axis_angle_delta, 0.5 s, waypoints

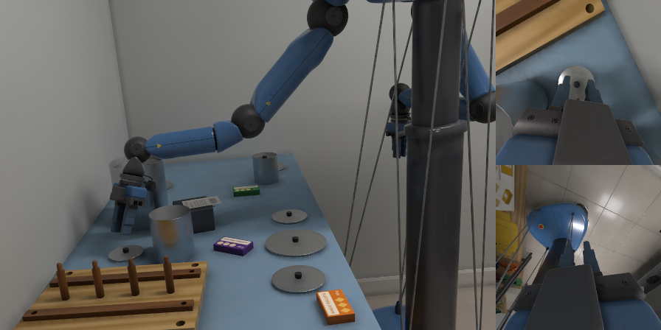R 192 -211 97, 0 0 -100, 5 -100 0, 21. L 257 826 80, -14 40 -91, 95 32 -1, 32. Base. Camera -990 1151 574, 83 -50 -27, -53 -84 -8

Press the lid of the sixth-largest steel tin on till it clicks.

right position: 0.1 0.1 0.0; rotation: -0.68 0.72 -0.14 0.1
left position: 0.2 0.1 -5.5; rotation: 0.16 -0.08 -0.98 0.3
base: 0.0 0.0 0.0
